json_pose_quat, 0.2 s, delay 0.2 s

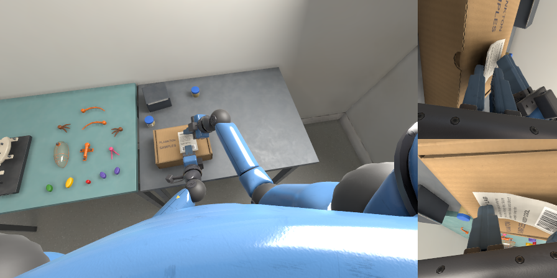R 530 7 92, 29 58 -76, -95 5 -32, 0. L 439 11 97, 88 1 -47, 47 1 88, 13. Base. Camera 91 -11 892, 43 -8 -90, -18 -98 0
{"right": {"position": [0.530, 0.007, 0.092], "rotation": [0.329, -0.683, 0.645, 0.099], "gripper": 0.000}, "left": {"position": [0.439, 0.011, 0.097], "rotation": [0.361, 0.602, 0.612, 0.365], "gripper": 0.013}, "base": [0.000, 0.000, 0.000]}

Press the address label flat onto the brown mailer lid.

{"right": {"position": [0.510, 0.006, 0.099], "rotation": [0.327, -0.683, 0.646, 0.099]}, "left": {"position": [0.422, 0.063, 0.118], "rotation": [0.350, 0.654, 0.589, 0.322], "gripper": 0.050}}
